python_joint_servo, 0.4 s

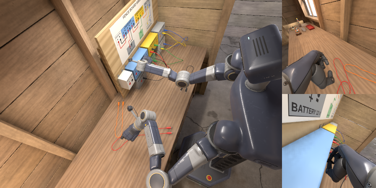R joints -7 65 0 36 -53 -90 95, 701 -304 185, 28 -25 -93, -1 -97 26, 0, tips 16 38 105, 18 59 108, 7 45 63, -10 43 56, -22 42 51. L joints 50 82 -94 103 37 -92 135, 553 279 180, 42 -13 -90, -29 -96 0, 11, tips 17 -29 107, 17 -65 108, 6 -43 74, -10 -41 66, -22 -39 59. Torso joints 637. Base. Camera 201 474 1047, 37 -46 -81, -89 -44 -16
right.servo_j([-0.121, 1.142, -0.001, 0.629, -0.929, -1.568, 1.664])
right.gripper.move(0.000)
right.move_thumb(0.016, 0.038, 0.105)
right.move_index(0.018, 0.059, 0.108)
right.move_middle(0.007, 0.045, 0.063)
right.move_ring(-0.010, 0.043, 0.056)
right.move_little(-0.022, 0.042, 0.051)
left.servo_j([0.878, 1.430, -1.638, 1.791, 0.651, -1.613, 2.349])
left.gripper.move(0.011)
left.move_thumb(0.017, -0.029, 0.107)
left.move_index(0.017, -0.065, 0.108)
left.move_middle(0.006, -0.043, 0.074)
left.move_ring(-0.010, -0.041, 0.066)
left.move_little(-0.022, -0.039, 0.059)
torso.move(0.637)
base.move(0.000, 0.000, 0.000)

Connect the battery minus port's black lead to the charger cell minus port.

right.servo_j([-0.115, 1.092, -0.003, 0.736, -0.925, -1.586, 1.613])
right.move_thumb(0.023, 0.063, 0.085)
right.move_index(0.025, 0.030, 0.085)
right.move_little(-0.021, 0.041, 0.051)
left.servo_j([0.884, 1.431, -1.638, 1.802, 0.650, -1.617, 2.352])
left.gripper.move(0.010)
left.move_index(0.017, -0.066, 0.108)
left.move_middle(0.006, -0.043, 0.073)
left.move_little(-0.021, -0.040, 0.058)
base.move(0.001, 0.000, 0.002)
